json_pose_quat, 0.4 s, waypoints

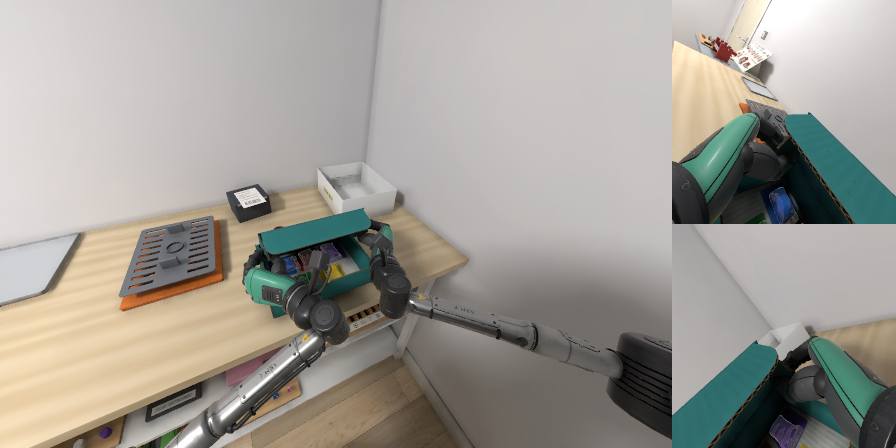R 593 -113 120, 80 55 -24, 59 -79 14, 0, tips 20 42 124, 23 55 126, 7 54 126, -10 43 56, -22 42 51. L 513 105 121, 96 14 -23, 12 -98 -13, 0, tips 19 -42 123, 21 -56 126, 4 -52 124, -10 -43 56, -22 -42 51. Base. Head -6 30. Camera 148 -9 480, 79 -9 -61, -10 -99 1
{"right": {"position": [0.593, -0.113, 0.120], "rotation": [0.142, -0.732, -0.288, -0.601], "gripper": 0.000, "thumb": [0.020, 0.042, 0.124], "index": [0.023, 0.055, 0.126], "middle": [0.007, 0.054, 0.126], "ring": [-0.010, 0.043, 0.056], "little": [-0.022, 0.042, 0.051]}, "left": {"position": [0.513, 0.105, 0.121], "rotation": [0.087, -0.785, -0.006, -0.613], "gripper": 0.000, "thumb": [0.019, -0.042, 0.123], "index": [0.021, -0.056, 0.126], "middle": [0.004, -0.052, 0.124], "ring": [-0.010, -0.043, 0.056], "little": [-0.022, -0.042, 0.051]}, "base": [0.000, 0.000, 0.000], "head": [-0.102, 0.523]}

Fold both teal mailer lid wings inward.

{"right": {"position": [0.593, -0.109, 0.113], "rotation": [0.149, -0.736, -0.292, -0.592], "thumb": [0.019, 0.046, 0.122], "index": [0.023, 0.053, 0.125], "middle": [0.007, 0.051, 0.125]}, "left": {"position": [0.516, 0.102, 0.120], "rotation": [0.081, -0.788, 0.002, -0.610], "thumb": [0.021, -0.070, 0.107], "index": [0.020, -0.037, 0.117], "middle": [0.005, -0.038, 0.115], "little": [-0.021, -0.041, 0.051]}, "head": [-0.101, 0.523]}
